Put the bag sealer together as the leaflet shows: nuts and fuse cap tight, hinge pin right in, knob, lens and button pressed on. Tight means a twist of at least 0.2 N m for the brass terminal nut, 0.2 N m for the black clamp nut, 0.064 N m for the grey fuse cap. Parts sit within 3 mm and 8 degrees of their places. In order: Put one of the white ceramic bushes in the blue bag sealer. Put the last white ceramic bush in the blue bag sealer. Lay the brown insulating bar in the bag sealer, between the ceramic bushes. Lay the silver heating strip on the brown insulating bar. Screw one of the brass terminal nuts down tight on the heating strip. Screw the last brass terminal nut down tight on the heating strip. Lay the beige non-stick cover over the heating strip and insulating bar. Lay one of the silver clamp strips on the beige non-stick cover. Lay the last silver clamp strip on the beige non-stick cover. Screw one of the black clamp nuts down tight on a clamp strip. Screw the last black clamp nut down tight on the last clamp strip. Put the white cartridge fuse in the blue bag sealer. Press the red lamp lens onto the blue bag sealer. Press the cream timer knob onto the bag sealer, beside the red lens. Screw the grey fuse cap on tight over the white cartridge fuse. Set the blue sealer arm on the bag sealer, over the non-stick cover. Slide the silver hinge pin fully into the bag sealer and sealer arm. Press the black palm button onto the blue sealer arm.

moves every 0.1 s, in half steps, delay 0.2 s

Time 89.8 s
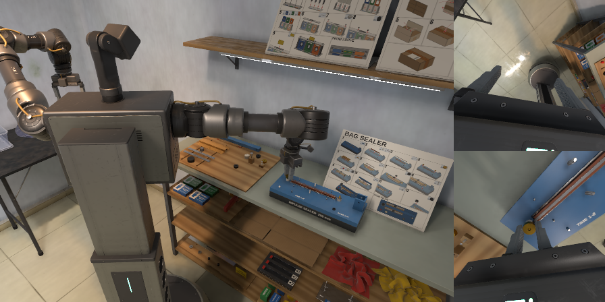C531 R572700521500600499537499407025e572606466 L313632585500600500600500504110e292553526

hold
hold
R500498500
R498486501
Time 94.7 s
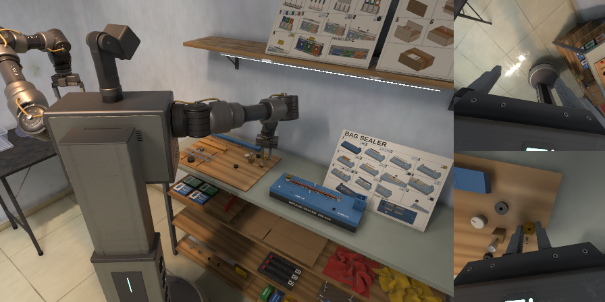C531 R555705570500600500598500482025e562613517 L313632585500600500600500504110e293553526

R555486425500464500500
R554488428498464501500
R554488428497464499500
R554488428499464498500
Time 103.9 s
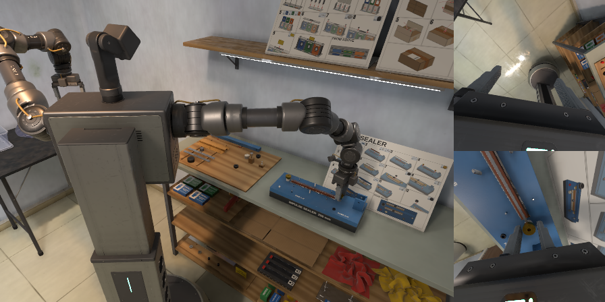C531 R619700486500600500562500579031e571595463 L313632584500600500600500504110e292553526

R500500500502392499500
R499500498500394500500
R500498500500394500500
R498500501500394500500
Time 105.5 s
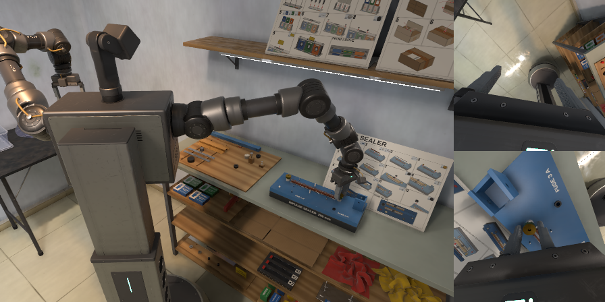C531 R619700486500600499414499449031e570587474 L313632585500600500600500504110e292553526

hold
hold
hold
hold
hold
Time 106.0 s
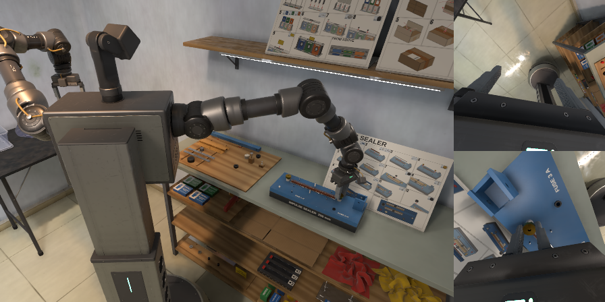C531 R619700486500600499414499449024e570587474 L313632585500600500600500504110e292553526

R500500500502524499500
R500500500502568499500
R500500500500598500500e502512476
R500500500500610500500
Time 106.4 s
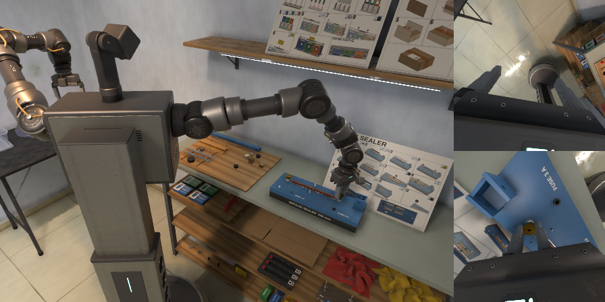C531 R619700486500600500405500470023e570587473 L313632585500600500600500504110e292553526

R500498500500610500500
R500498500500608500500
R500498500500610500500
R500498500500610500500
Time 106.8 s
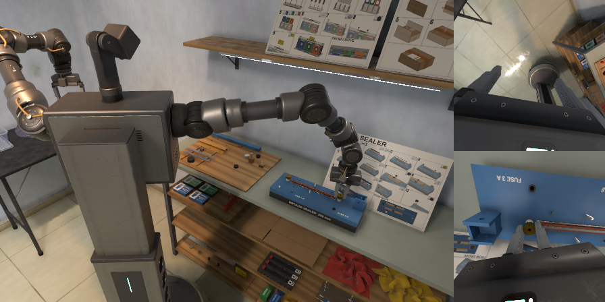C531 R619700486500600500413500549023e571590468 L313632585500600500600500504110e292553526

R500498500500608500500
R500498500500610500500
R500498500500612500500
R500498500500610500500e500520481
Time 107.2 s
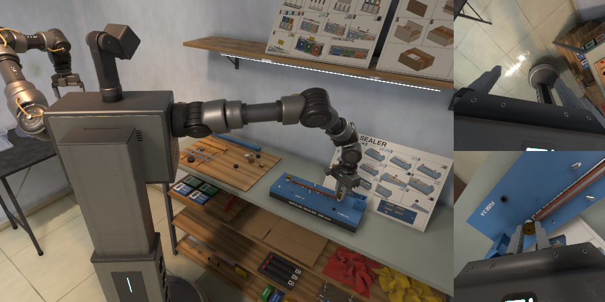C531 R619700486500600500476500597023e571592465 L313632585500600500600500504110e292553526

R500498500500610500500
R500498500500610500500
R500498500500608500500
R500498500500610500500
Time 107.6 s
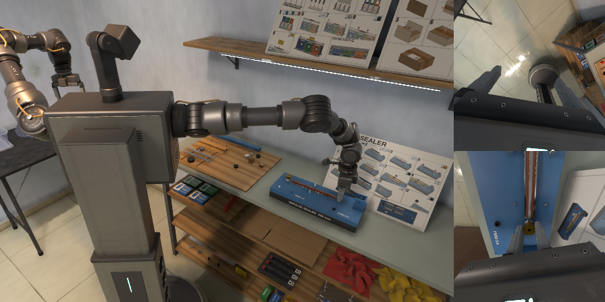C531 R619700486500600500563500578023e571596462 L313632584500600500600500504110e292553526

R500498500500610500500
R500498500500610500500
R500498500500610500500
R500498500500610500500
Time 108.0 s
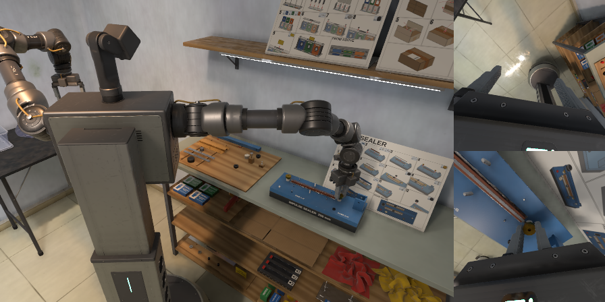C531 R619700486500600500599500517023e571599460 L313632585500600500600500504110e292553526

R500498500500610500500e499522494
R500498500500610500500
R500498500500610500500
R500496500500610500500
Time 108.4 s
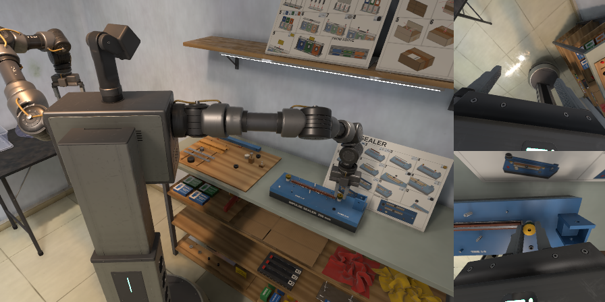C531 R619700486500600499580500440023e571603458 L313632585500600500600500504110e292553526

R500496500500610500500
R500496500500610500500
R500496500500612500500e500526496
R500496500500610500500
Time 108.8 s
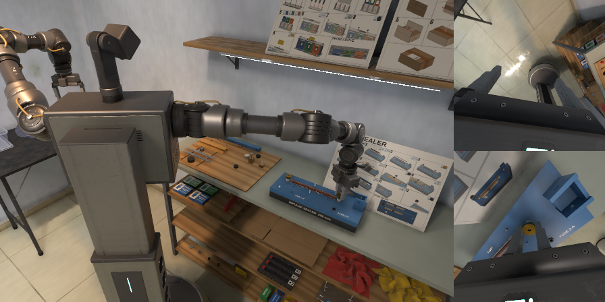C531 R619700486499600499500499400023e571607458 L313632585500600500600500504110e292553526

R500496500502586499500
R500496500502542499500
R500496500500512500500
hold
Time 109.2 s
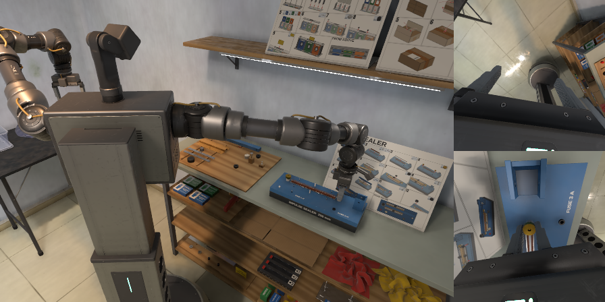C531 R619700486499600500453500412023e570611457 L313632585500600500600500504110e292553526

hold
R500496500499498498510
R500496500499498498507
R500496500500500500500
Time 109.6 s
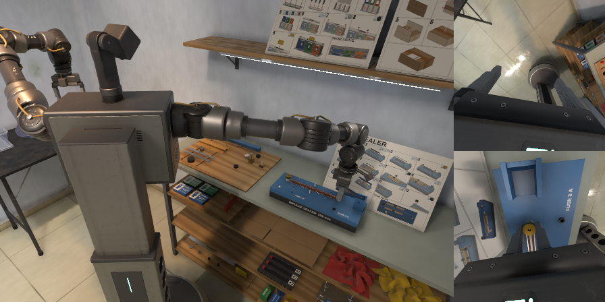C531 R619700486500600500452499412023e570611457 L313632585500600500600500504110e292553526

R500498500
hold
hold
R500500500500476500500
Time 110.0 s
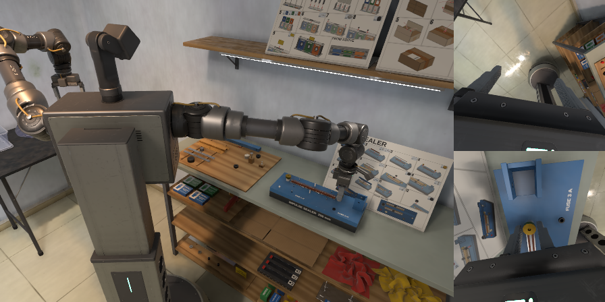C531 R619700486500600500452499412030e570610457 L313632585500600500600500504110e292553526

R500500500500432500500
R499500498500402500500
R500500500500392500500
R500500500500390500500
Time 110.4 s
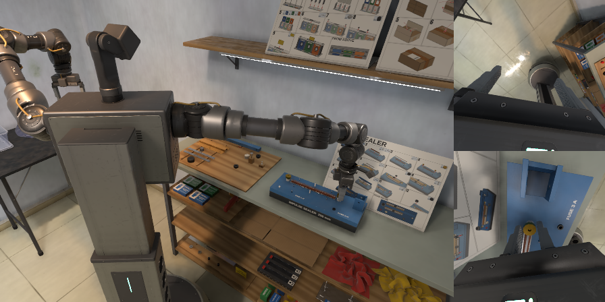C531 R619700486500600500493499400030e571608457 L313632585500600500600500504110e292553526

R498500501500390500500
R500500500500390500500
R500498500500388500500e503486501
R500498500502390499500
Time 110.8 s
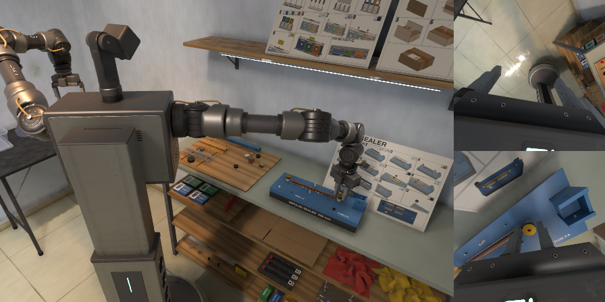C531 R619700486500600499575500434030e571604459 L313632585500600500600500504110e292553526

R500500500502392499500
R499500498500390500500
R500500500500390500500
R501500502500392500500
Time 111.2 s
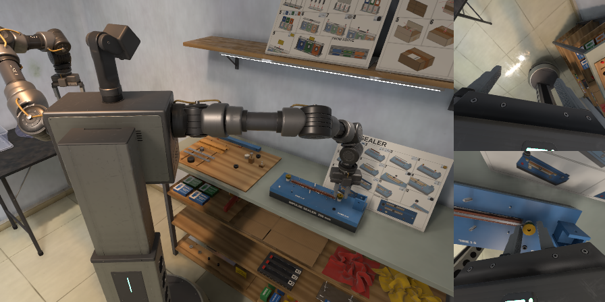C531 R619700486500600500600500500030e571600460 L313632584500600500600500504110e292553526

R500500500499392498500
R499498498500392500500
R499498498500392500500e499488503
R500500500500392500500
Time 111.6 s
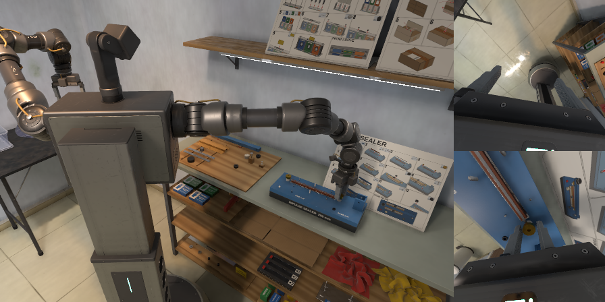C531 R619700486500600500568500573030e571596462 L313632585500600500600500504110e292553526

R500500500502390499500
R500500500500390500500
R500498500500392500500
R498500501500392500500
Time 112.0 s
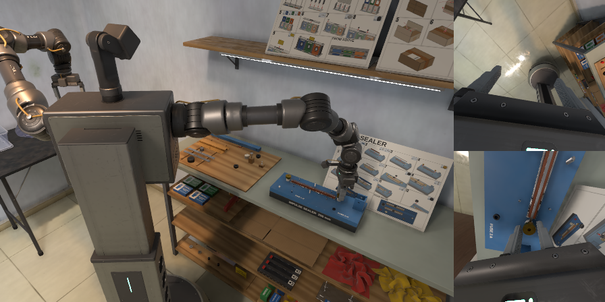C531 R619700486500600500494500600030e571594464 L313632585500600500600500504110e292553526

R500500500502390499500
R502500499502390499500
R499498498500392500500
R497498499500392500500e500492512
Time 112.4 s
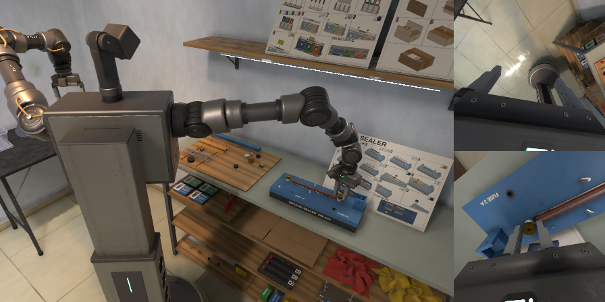C531 R619700486500600500417500556030e571590468 L313632585500600500600500504110e292553526

R500500500500390500500
R500500500500390500500
R499500498500390500500
R500500500500416500500
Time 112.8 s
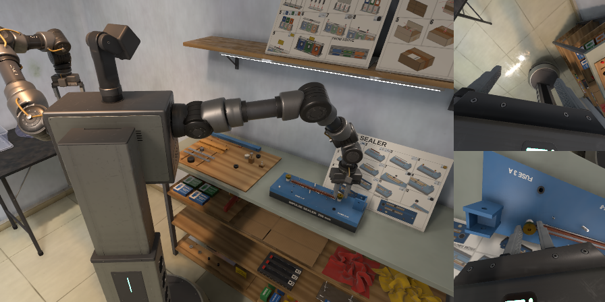C531 R619700486500600500401500487030e570588471 L313632585500600500600500504110e292553526

R500500500500460500500
hold
hold
R500500500500500500488
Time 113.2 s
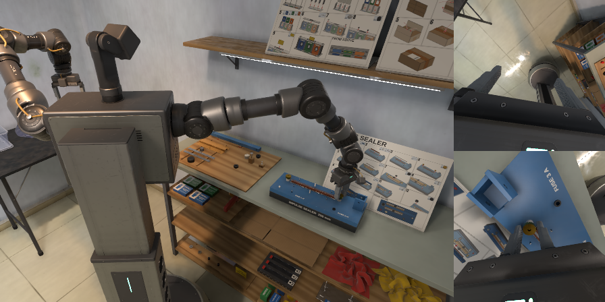C531 R619700486500600500413500451030e570587473 L313632585500600500600500504110e292553526

hold
hold
hold
R500500500500508500500
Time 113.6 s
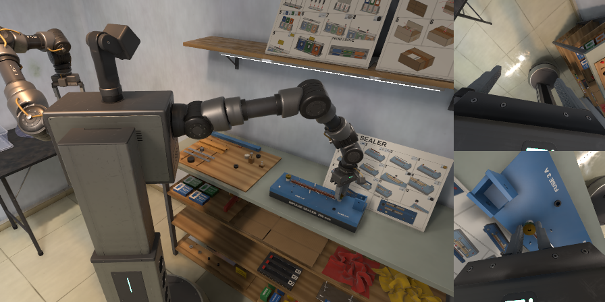C531 R619700486500600500413500451025e570587473 L313632585500600500600500504110e292553526

R500500500500546500493
R500500500500586500504
R500500500500606500500
R500500500502610499500
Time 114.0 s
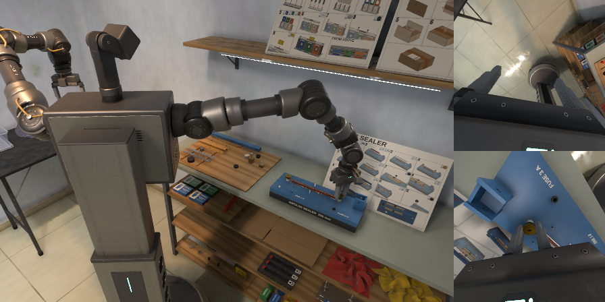C531 R619700486500600500400500492024e570588472 L313632585500600500600500504110e292553526

R500500500502610499500e501512474
R500498500500610500500
R500498500500608500500
R500498500500610500500
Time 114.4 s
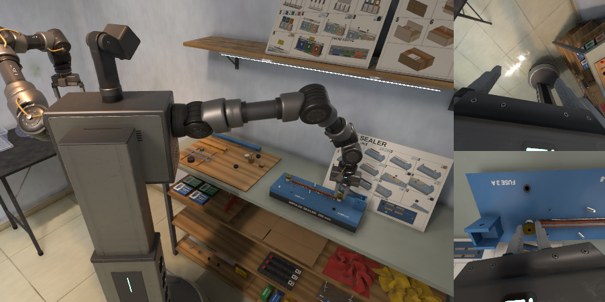C531 R619700486500600500420500560023e571591467 L313632585500600500600500504110e292553526

R500498500500610500500
R500498500500610500500
R500498500500610500500
R500498500500610500500e500520481
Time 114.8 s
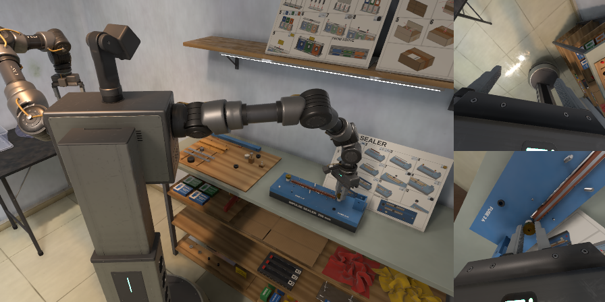C531 R619700486500600500498500600023e571593465 L313632585500600500600500504110e292553526

R500498500500610500500
R500498500500610500500
R502498499500610500500
R502498499500610500500
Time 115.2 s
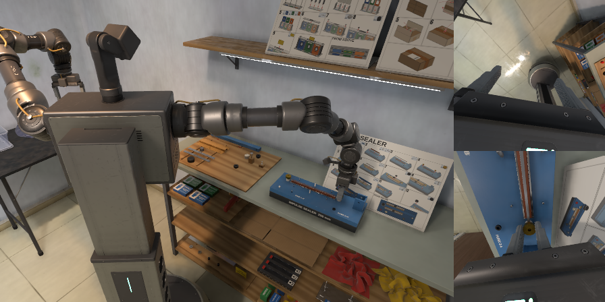C531 R619700486500600500565500576023e571597461 L313632584500600500600500504110e292553526

R500498500500610500500
R500498500500610500500
R500498500500610500500
R500498500500610500500
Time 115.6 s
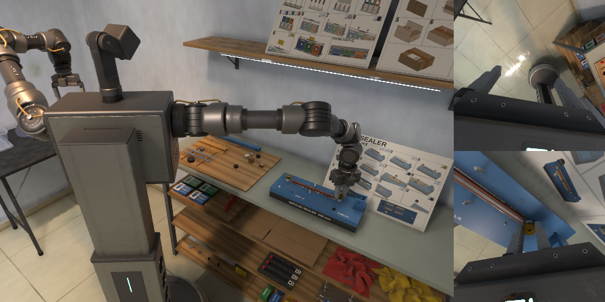C531 R619700486500600500600500505023e571600460 L313632585500600500600500504110e292553526

R500498500500610500500e500520493
R500498500500612500500
R500498500500612500500
R500496500500610500500
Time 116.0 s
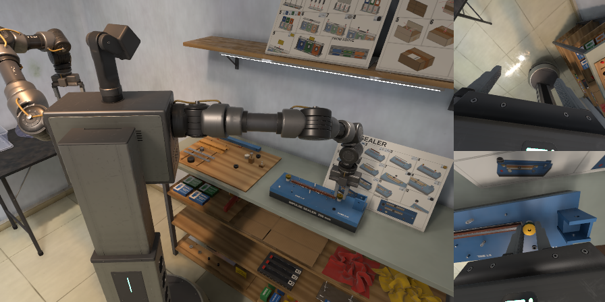C531 R619700486500600499571500430023e571604458 L313632585500600500600500504110e292553526

R500496500500610500500e497520495
R500496500500610500500
R500496500500610500500
R500496500502602499500
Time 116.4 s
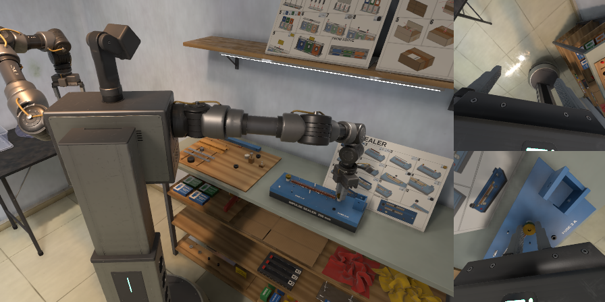C531 R619700486499600499497499400023e571608458 L313632585500600500600500504110e292553526

R500496500502564499500
R500496500500524500500
hold
hold
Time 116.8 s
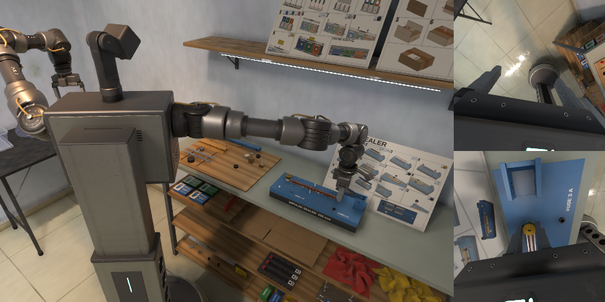C531 R619700486499600500450500413023e570610457 L313632585500600500600500504110e292553526

R500496500499498498510
R500496500499498498507
hold
hold
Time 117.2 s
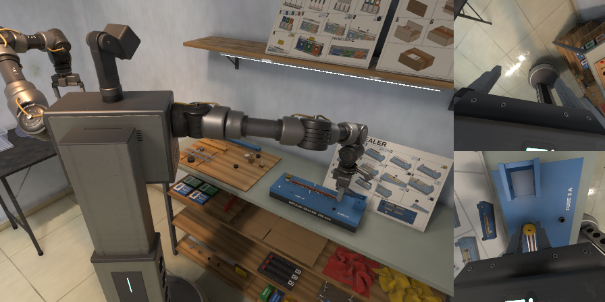C531 R619700486500600499450499413033e570610457 L313632585500600500600500504110e292553526

hold
hold
R500502500501492502500
R500500500500454500500
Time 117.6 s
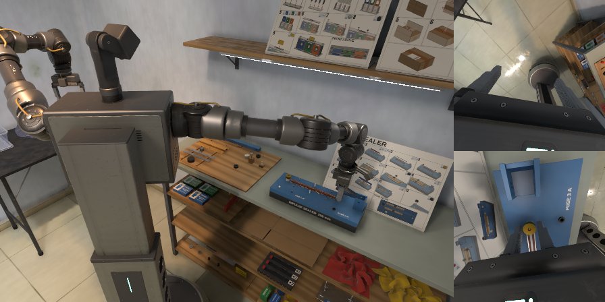C531 R619700486500600499451499413030e570610457 L313632585500600500600500504110e292553526

R500500500500414500500e499492503
R500500500500394500500
R500500500500390500500
R500500500500390500500
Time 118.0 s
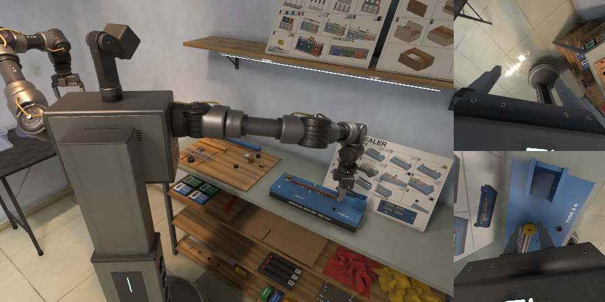C531 R619700486500600499512499401030e571608458 L313632585500600500600500504110e292553526

R500500500500390500500
R500498500500390500500
R498498501500390500500
R500500500500390500500
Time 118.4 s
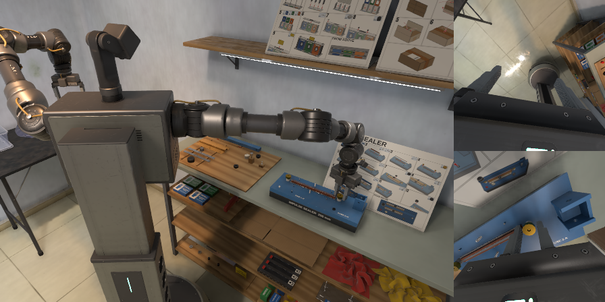C531 R619700486500600499574500433030e571604459 L313632585500600500600500504110e292553526

R500500500500390500500e501488502
R500500500500390500500
R500500500500390500500
R500500500500390500500
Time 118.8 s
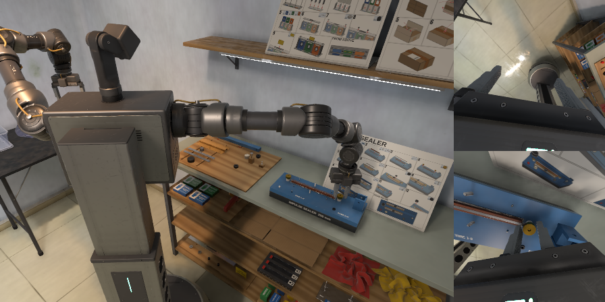C531 R619700486500600499598500519030e571600460 L313632585500600500600500504110e292553526

R500498500502390499500
R500498500502392499500
R499500498500390500500
R499500498500390500500
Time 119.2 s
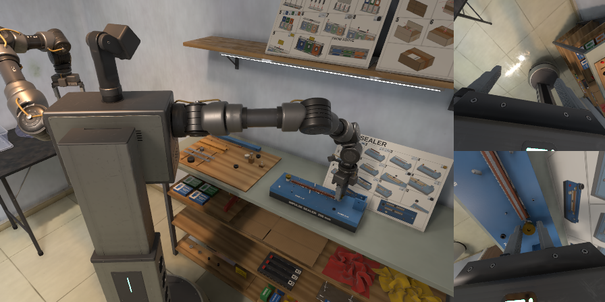C531 R619700486501600500561499579030e571596462 L313632585500600500600500504110e292553526

R500500500500390500500e500490507
R500500500500392500500
R499500503502390499500
R499498498500390500500
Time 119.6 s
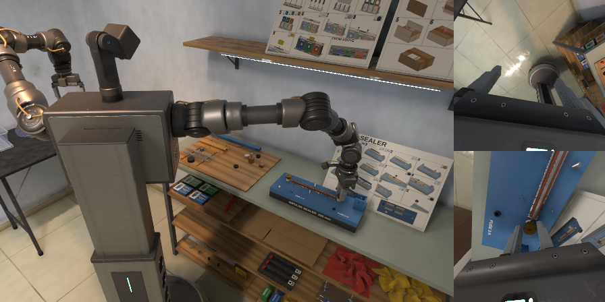C531 R619700486500600500484500599030e571594464 L313632585500600500600500504110e292553526

R499498498500390500500
R500500500500390500500
R500500500500390500500
R500500500500390500500
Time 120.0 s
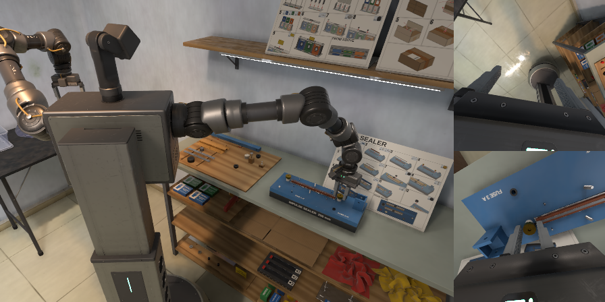C531 R619700486500600500417500555030e571590468 L313632585500600500600500504110e292553526

R500500500502390499500
R500500500502392499500e499492514
R500498500500398500500
R499498498500436500500
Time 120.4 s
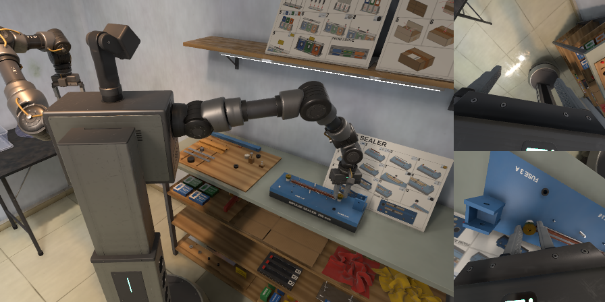C531 R619700486500600500403500477030e570588472 L313632585500600500600500504110e292553526

R500500500500476500500
hold
hold
hold
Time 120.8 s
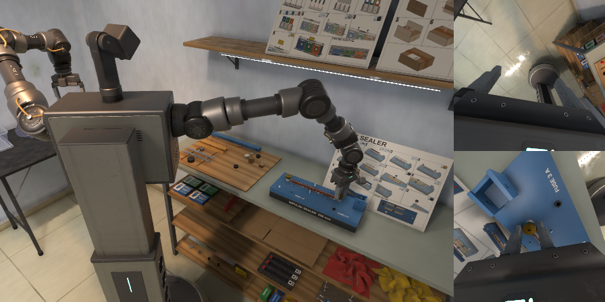C531 R619700486500600500414500450030e570587473 L313632585500600500600500504110e292553526

R499500498500500500482
hold
hold
hold
R500498500500526500500
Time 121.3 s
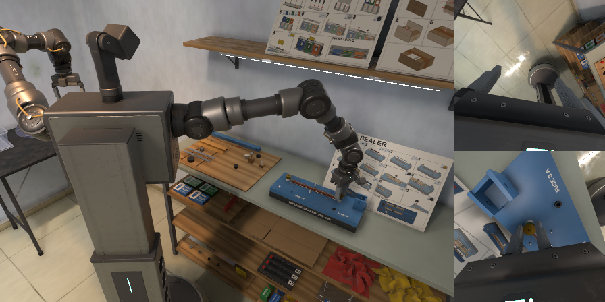C531 R619700486500600500414500450025e570587473 L313632585500600500600500504110e292553526

R500498500500568500500
R500498500500598500500
R500498500501608502500e502514476
R500498500501608502500
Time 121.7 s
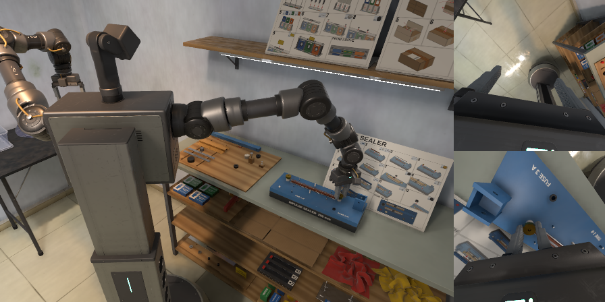C531 R619700486500600500401500490025e570588471 L313632585500600500600500504110e292553526

R500498500500608500500
R500498500500608500500
R501498502500608500500
R501498502500608500500
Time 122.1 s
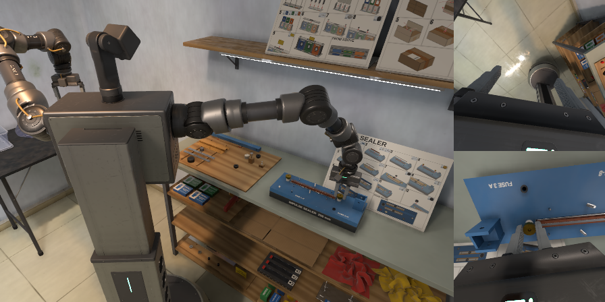C531 R619700486500600500424499565024e571591467 L313632585500600500600500504110e292553526

R501498502500608500500
R500498500500610500500
R500498500500610500500
R500498500500608500500e500520481
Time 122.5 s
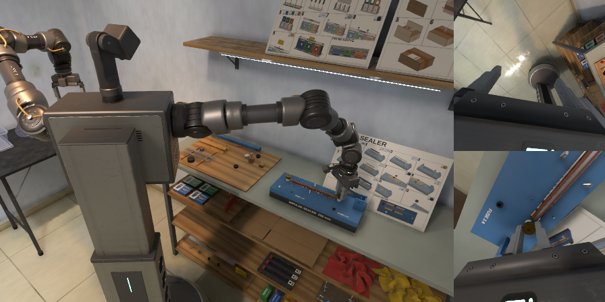C531 R619700486500600500495500600023e571593464 L313632585500600500600500504110e292553526

R500498500500608500500
R500498500500606500500
R500498500500606500500
R500498500500608500500
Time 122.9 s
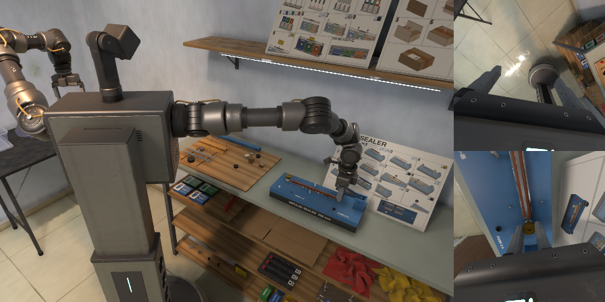C531 R619700486500600500568500573023e571597461 L313632584500600500600500504110e292553526

R500498500500608500500
R501498502500610500500
R501498502500610500500
R501498502500608500500
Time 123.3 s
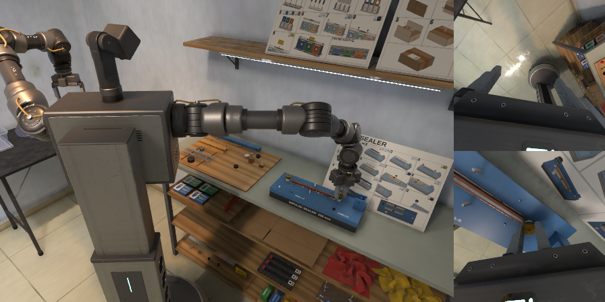C531 R619700486500600500600499490023e571600459 L313632584500600500600500504110e292553526

R501496502500608500500e502522492
R501496502500608500500
R501496502502608499500
R503496501502608499500
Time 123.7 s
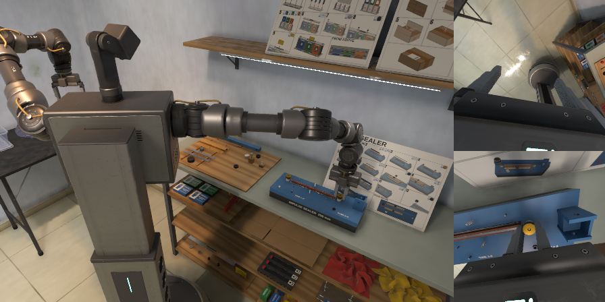C531 R619700486500600499569499428023e571605458 L313632585500600500600500504110e292553526

R503496501502610499500
R503496501500586500500
R500496500500542500500
hold
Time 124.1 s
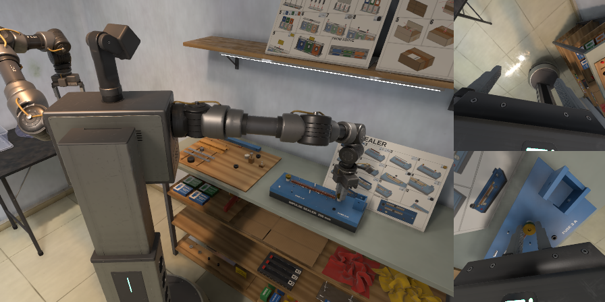C531 R619700486500600500504500400025e571608458 L313632585500600500600500504110e292553526

hold
R498498501500502500500
hold
R498498501500502500510
R498498501500502500509
hold
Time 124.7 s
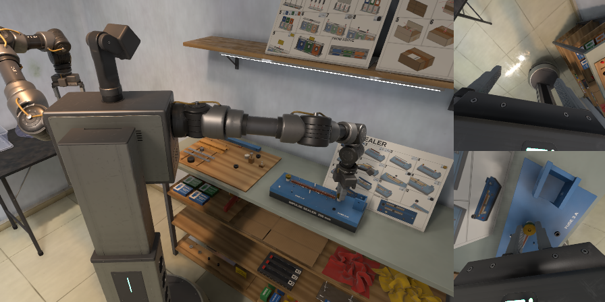C531 R619700486500600500499500400025e571608457 L313632585500600500600500504110e292553526

hold
R499490498500500500500
R497478499500498500500
R483470515500492500504
